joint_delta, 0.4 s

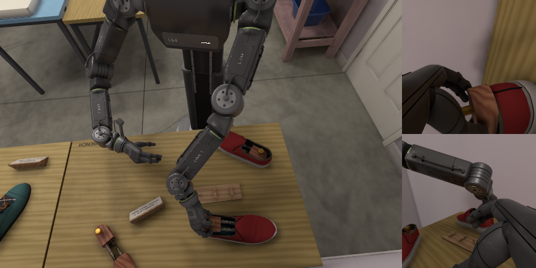R joints 17 37 -34 83 -57 56 140, 444 -95 153, -35 79 -50, 77 55 33, 70, tips 12 -2 104, 20 81 105, 5 81 105, -8 34 55, -18 33 50. L joints 63 -5 -99 27 22 -68 56, 661 142 96, -2 64 -76, -99 -11 -6, 43, tips 12 -10 105, 20 -66 105, 5 -64 105, -8 -36 47, -18 -35 43. Torso joints 853. Base. Camera 772 163 918, -48 -11 -87, -17 99 -4

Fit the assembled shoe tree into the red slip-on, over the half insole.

R500500500499500500500499t500500500i501501500m500500500r500499499l500500500 L497490500483498503494511t500507499i500494500m500493500r500501501l500501501 B500500500
